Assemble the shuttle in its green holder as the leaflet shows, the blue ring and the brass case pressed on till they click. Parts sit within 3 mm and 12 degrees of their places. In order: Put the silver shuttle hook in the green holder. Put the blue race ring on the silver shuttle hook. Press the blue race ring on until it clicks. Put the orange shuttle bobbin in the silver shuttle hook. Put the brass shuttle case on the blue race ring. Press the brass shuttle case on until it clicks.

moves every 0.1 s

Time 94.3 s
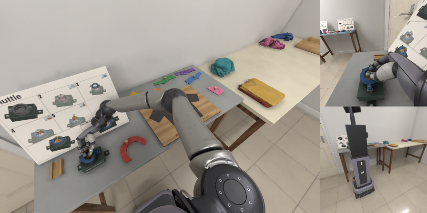C550 R426628293512559420401499484001t513530605i513548606m505537563r492534556e512581322

R498502498500491500500e488508495
R497502498500485500500
R497502498500482500500
R498502498500484500500i500501500
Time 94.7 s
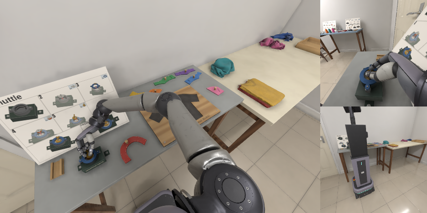C550 R425629293523559422405499470001t514529605i513548606m505537563r492534556e506584319

Rt497501499
hold
hold
R500501499
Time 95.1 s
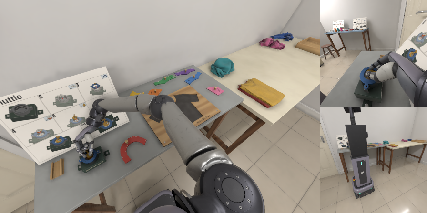C550 R425629293530558424407499463002t514529604i513550606m505537563r492534556e502584318

Rt497501500
R500500499
R500496498t496502499
R500493500
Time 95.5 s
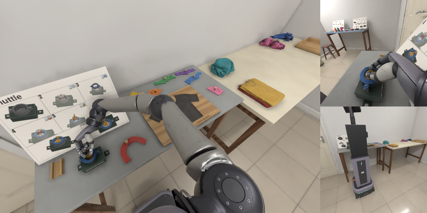C550 R426629293530558425407499462002t512529605i513550606m505537563r492534556e502584318

R498490504i500499499
R496489509t501500501i500499500
R494490513t502499501
R494493513
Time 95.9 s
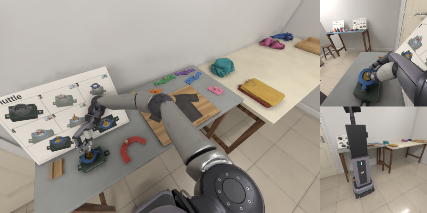C550 R424625296530559425407499463000t511530604i513549605m505537563r492534556e500583317

R496496508
Rt501500500
hold
hold
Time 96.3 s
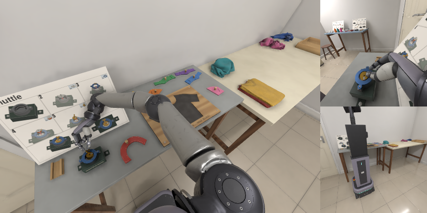C550 R424624298530559425407499462000t512530605i513549606m505537563r492534556e498583316

R505500493506507498500
R510501487511514497500
R513502486510513497500
R510505489
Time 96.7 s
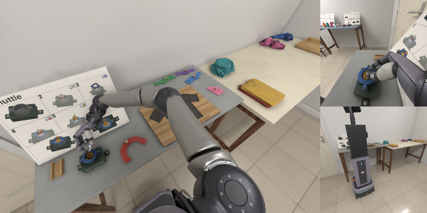C550 R426625295523565427404505474000t512530605i513549606m505537563r492534556e508577320

R504507494502502500500
R500506497
R499504498
R499503497
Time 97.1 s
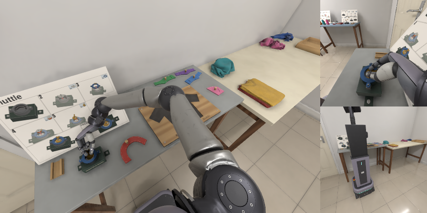C550 R427628294522566428403505476000t512530605i513549606m505537563r492534556e509577321

R498503496
R498503495
R498503495i500501500
Ri499502500
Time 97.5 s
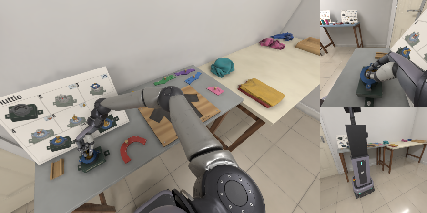C550 R426628293522566428403505476000t513530605i514548605m505537563r492534556e509578321

hold
Ri500501500
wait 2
R499501500499501503500
R498502501498502505500
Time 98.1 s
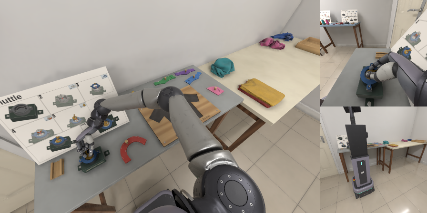C550 R426629293521566428403504476000t513530605i513549605m505537563r492534556e509578321

R499503501498502505500
R499502500
R500502499499502501500
R500502499500505500500
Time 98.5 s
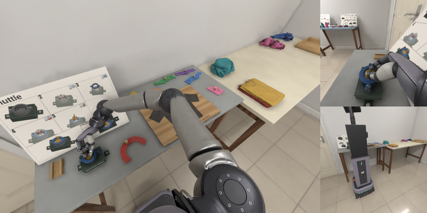C550 R425630293516565426402499478000t514530605i514549605m505537563r492534556e510580321

R501501499500510500500
R502501499500515500500t498499500
R503501499500518500500t497500499
R503501499500519500500
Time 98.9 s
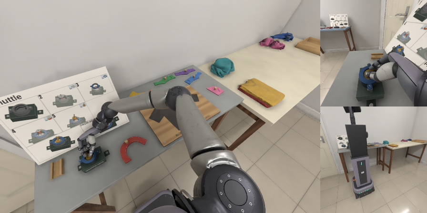C550 R425630293504565424400499494001t514530604i514549605m505537563r492534556e516579323

R503501498501519500500t496499500i499500500
R503501498501517500500t498500500i500498500
R502501499500511500500t499508498i501491497m500499498r500500498
Rt501515494i503484493m500500497
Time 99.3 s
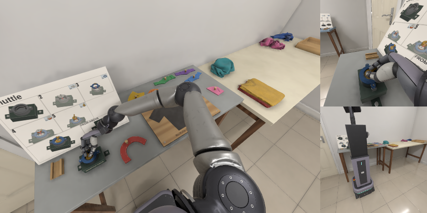C550 R426630293489565425401499514000t513531604i513549605m505537562r492534555e523575324

R500502499t501516494i503483493r500500497
Rt500508497i502488495m500500497
Rt499507497r500500498
Rt499506498i502490496m500500498r500500498
Rt498502499i501494498m500500499r500500499
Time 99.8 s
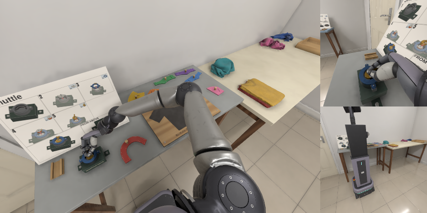C550 R426630293487565425401499515000t515536603i514546605m505537558r492534552e523576324

R501501499500500499500t498495501i500501500m500500502r500500502
Rt497490502i499506501m500499503r500500504
Rt497488502i499507501m500499503
Rt497488502i499508501m500500502
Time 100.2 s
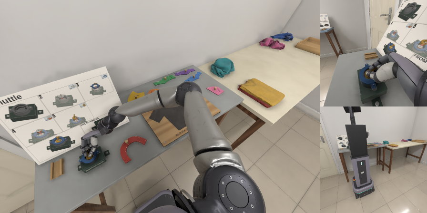C550 R426630293488565425401499515001t514530604i513551605m505536561r492534555e523575324

Rt497491501i499506500m500500502
Ri499502500
Rt498497500
R499498498t498499500
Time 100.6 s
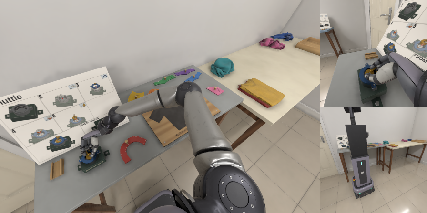C550 R426630293488565425401499515009t513524604i513553605m505536563r492534555e523575324

R499495498
R499493498
R499492499t501501500
R501493503t501502500i500499500
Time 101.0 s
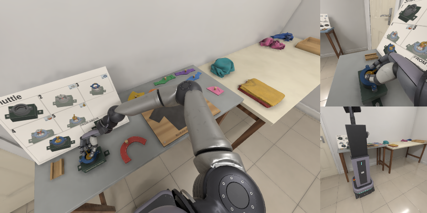C550 R426628293488565425401499515010t511523604i513554605m505536563r492534555e523574324

R502495507501500500500e507503501
R502497508
R500500506
hold
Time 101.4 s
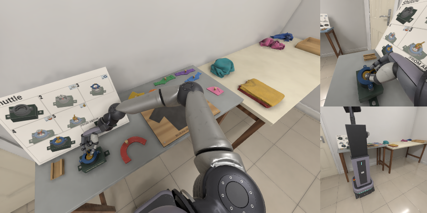C550 R426627295488566425401499515007t512525604i513553605m505536563r492534555e524575324

hold
hold
hold
R499501499
R499502498500500501500
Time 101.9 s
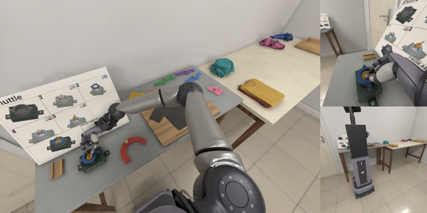C550 R426628296488566425401499515007t512525604i513553605m505536563r492534555e524576324

R500503498
R500502499
R501501500
R501501501
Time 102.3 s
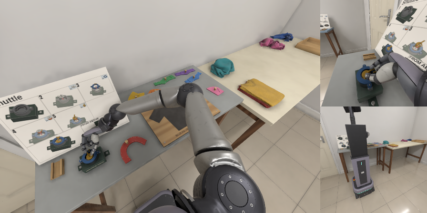C550 R426629296487565425401498515007t512525604i513554606m505536563r492534555e525577324

R502501501
R502501501
R502501501
R502501501
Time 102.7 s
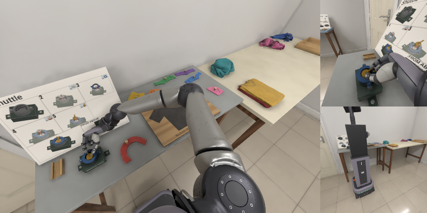C550 R427629296487565425401498515008t512525604i513554606m505536563r492534555e525577324

hold
Ri499499499
hold
hold
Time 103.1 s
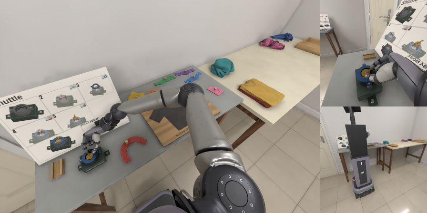C550 R427629296487565425401498515008t512525604i513555605m505536563r492534555e526577324

hold
R500499500
R499498499500500499500i499498500
R496498496
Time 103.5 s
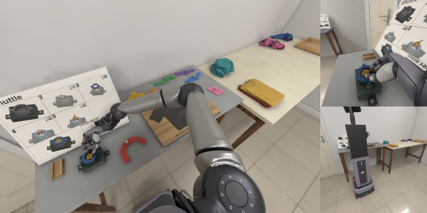C550 R427628296488565425401499515007t512525604i513553605m505536563r492534555e525577324

R494499494i500499500
R495501494
R497503497i500501500
Ri500501500
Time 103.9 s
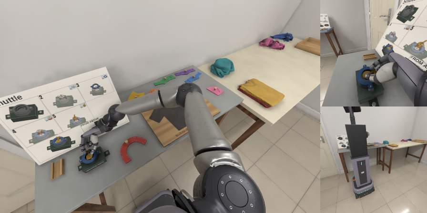C550 R426629295488565425401499515007t512525604i513553605m505536563r492534555e524577324

R501501500
hold
R502499500
R502499500
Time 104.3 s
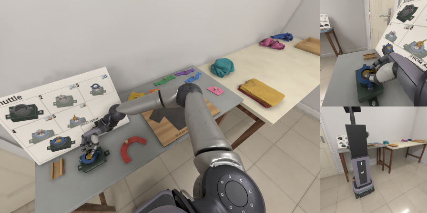C550 R426629295488565425401499515008t512525604i513554605m505536563r492534555e524577324

R502499501
hold
hold
R500500499
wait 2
R500498499501499500500t500505500i500496500
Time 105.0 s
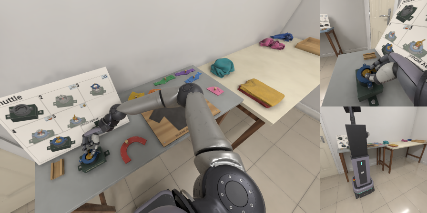C550 R427629296488565425401499515007t512525604i513553605m505536563r492534555e525577324

R499496499501497499500
R498494497500490499500i500496500
R496495495500483499500t501510497i501490497m500500499r500500499
R495497493500477498500t500501500i500499500m500501500r500500501
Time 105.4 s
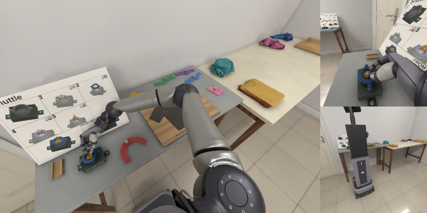C550 R426628295499566425400500501000t513533603i514545604m505536562r492534555e521577324

R495499493500475498500t501510497i501491497m500500499r500500499
R496500493500478498500t500496501i500504501m500500501r500500501
R497501495500483499500
R498501497
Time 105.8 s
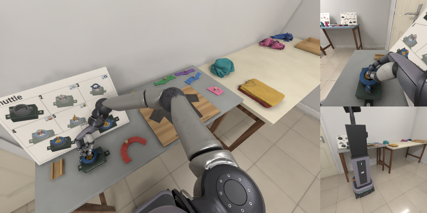C550 R426628293520566427403502476000t513531604i514548605m505536563r492534556e510579321

hold
R500500498501499500500i499500501m500500499
hold
hold
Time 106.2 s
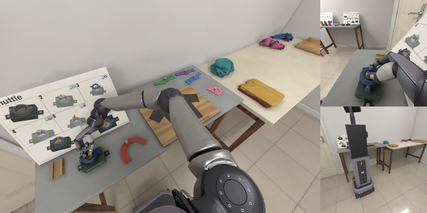C550 R426628293521566428404502474000t513530604i513549606m505537562r492534556e509579321

hold
R500500499
R500503500
R500507500500500499500
R500511498
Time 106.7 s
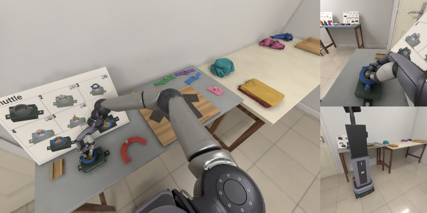C550 R426630293521566428404502474000t513530604i513549606m505536562r492534556e508580320

R500513497
R501514496500500500500
R502517496t498500500i500501500
R502517496i499502500
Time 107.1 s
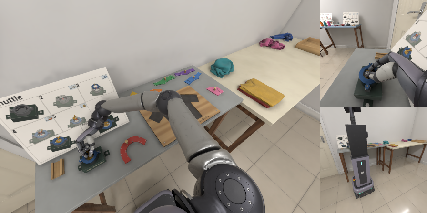C550 R425631293520565427403501474000t516529604i515546605m505536562r492534556e507582321

Rt496501500i499504500
Rt494501500i498505501
R503516497i498506501
Rt496505498i499498499r500500499
Rt498513495i501491496m500500498r500500497
R502508498t497509497i500493498r500500498
